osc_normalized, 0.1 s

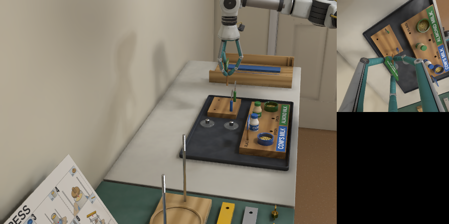R 628 -381 193, 1 -1 -100, -58 82 -1, 3, tips 0 -8 199, 6 3 199, -8 5 199. Base. Camera 229 1260 836, 34 -83 -44, -93 -36 -3

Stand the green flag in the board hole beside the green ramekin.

[-0.113, -0.042, -0.031, 0.000, 0.000, 0.000, 1.00, 0.000, 0.000, 0.000, 0.000, 0.000, 0.000, 0.000, 0.000, 0.000, 0.000, 0.000, 0.000]
